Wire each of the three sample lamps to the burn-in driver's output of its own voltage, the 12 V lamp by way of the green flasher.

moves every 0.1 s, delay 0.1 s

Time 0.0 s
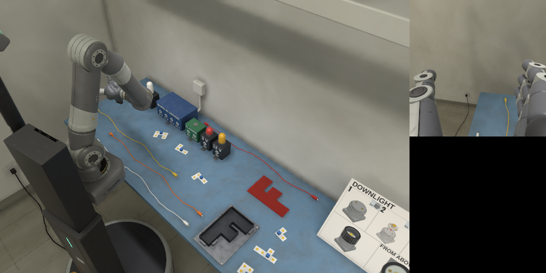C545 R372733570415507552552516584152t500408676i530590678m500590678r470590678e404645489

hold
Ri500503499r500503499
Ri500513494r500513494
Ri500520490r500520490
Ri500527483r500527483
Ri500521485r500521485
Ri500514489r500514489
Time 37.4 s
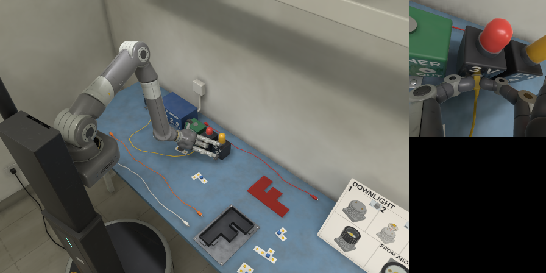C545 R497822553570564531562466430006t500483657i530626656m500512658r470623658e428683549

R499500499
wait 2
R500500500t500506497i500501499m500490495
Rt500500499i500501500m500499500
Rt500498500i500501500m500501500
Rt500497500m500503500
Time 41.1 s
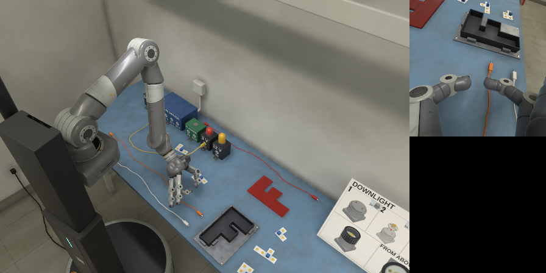C545 R486813471555564446439486422020t500477658i530625657m500520660r470624657e439675539

R505514470502512500500e522514487
R504514478501507500500e518515490
R505513486500502500500e513514493
R504509492
R502506495
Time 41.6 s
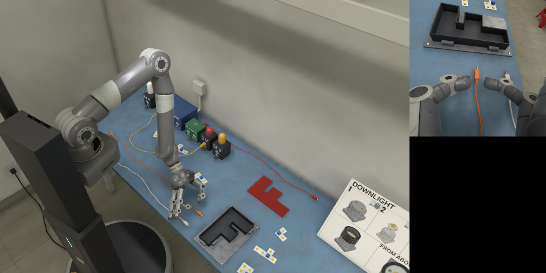C545 R488821458546565440428488432020t500477658i530625657m500520660r470624657e450682532

R501503498500500500500
hold
hold
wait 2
R501502498
R503506495
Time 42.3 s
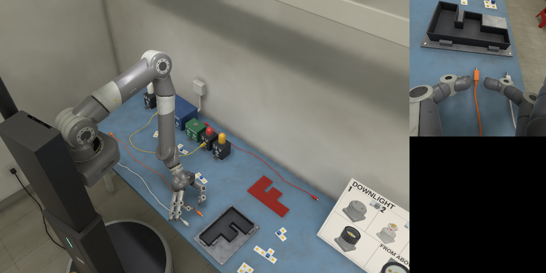C545 R489822457546565440428488432020t500477658i530625657m500520660r470624657e451684532

R506510492
R507512491
R505511493
R503509496
R502507498
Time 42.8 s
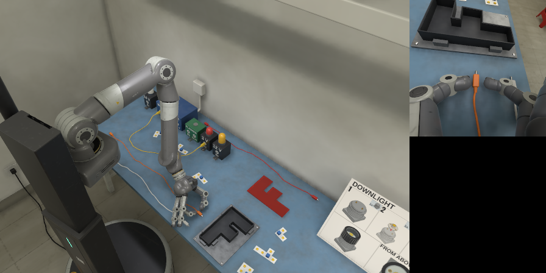C545 R492828453546565440428488432020t500477658i530625657m500520660r470624657e455691529

R501506498
R501504499
R501503500
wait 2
Rt500505500m500496500
Rm500495500
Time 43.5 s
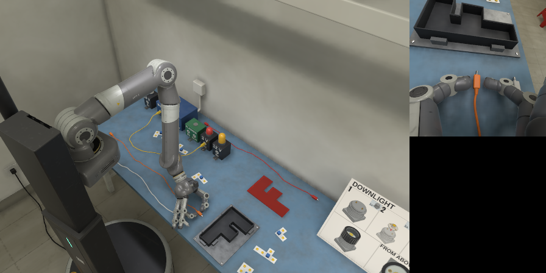C545 R492830452546565440428488432020t500477657i530625657m500520660r470625656e456693529

Rt500505500
Rt500504500m500495500
Rm500495500
Rt500498500m500500501
Rt500503498i500498502m500493496r500496503
